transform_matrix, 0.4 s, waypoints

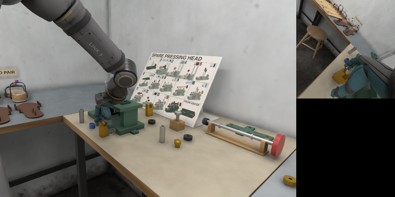R 455 205 856, 0 0 -100, 0 100 0, 68, tips 13 -1 104, 18 80 106, 3 80 105. Base. Camera 164 -355 1117, 63 73 -25, 76 -65 3
matrix: -1.000 -0.005 0.000 0.455 -0.005 1.000 -0.003 0.205 0.000 -0.003 -1.000 0.856; gripper: 0.068; thumb: 0.013 -0.001 0.104; index: 0.018 0.080 0.106; middle: 0.003 0.080 0.105
base: 0.000 0.000 0.000

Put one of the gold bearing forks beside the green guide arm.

matrix: -1.000 -0.001 0.016 0.455 -0.001 1.000 -0.002 0.205 -0.016 -0.002 -1.000 0.856; gripper: 0.014; thumb: 0.016 0.029 0.104; index: 0.018 0.052 0.106; middle: 0.003 0.054 0.106
